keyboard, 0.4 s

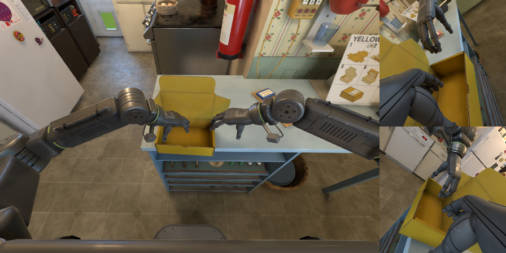R 123 427 297, -16 98 6, -93 -17 32, 81, tips 13 -9 104, 17 87 105, 3 87 105, -10 87 103, -23 86 87. L -50 445 299, 0 100 -1, -88 -1 -48, 78, tips 13 6 105, 18 -84 106, 4 -85 105, -10 -86 102, -23 -85 88. Base. Head 0 52. Camera 1344, 0 80 60, 100 0 0

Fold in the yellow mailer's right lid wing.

R> d67 r1 w24 i3 e2 j8 L> d6 f66 w30
